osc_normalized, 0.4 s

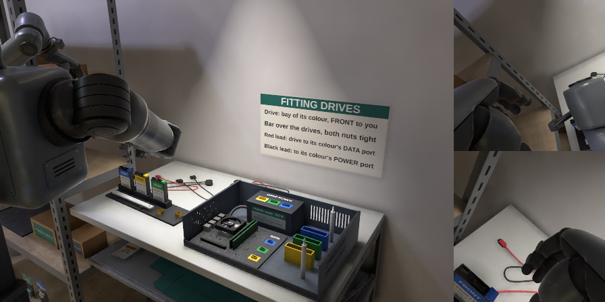R 631 87 163, -1 -1 -100, 97 -24 0, 37, tips 17 20 124, 26 74 125, 6 74 124, -15 74 121. L 489 190 431, 0 0 -100, -100 0 0, 96, tips 17 13 122, 29 -106 123, 6 -107 125, -18 -107 121. Base. Camera -485 -655 636, 89 30 -34, 31 -95 -3

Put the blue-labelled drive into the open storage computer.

[0.121, 0.312, -0.162, 0.000, -0.002, -0.060, 0.22, 0.000, 0.000, 0.000, 0.000, 0.000, 0.000, 0.000, 0.000, 0.000, 0.000, 0.000, 0.000, 0.000, 0.000, 0.000, 0.000, 0.000, 0.000, -1.00, 0.000, 0.000, 0.000, 0.000, 0.000, 0.000, 0.000, 0.000, 0.000, 0.000, 0.000, 0.000, 0.000, 0.000, 0.000]
